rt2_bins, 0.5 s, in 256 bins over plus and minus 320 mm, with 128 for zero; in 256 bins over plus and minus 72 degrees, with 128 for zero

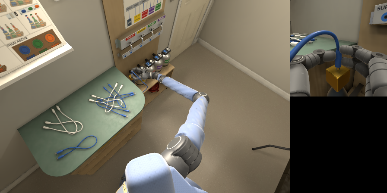R 850 -573 806, 68 72 9, 73 -68 -4, 7, tips 0 -16 157, 15 11 160, -15 16 160. Base. Camera 155 -29 1950, 32 -36 -88, -69 -72 5

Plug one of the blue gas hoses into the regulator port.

0 128 128 124 128 128 128 255 128 128 128 128 128 128 128 128 128 128 128 128
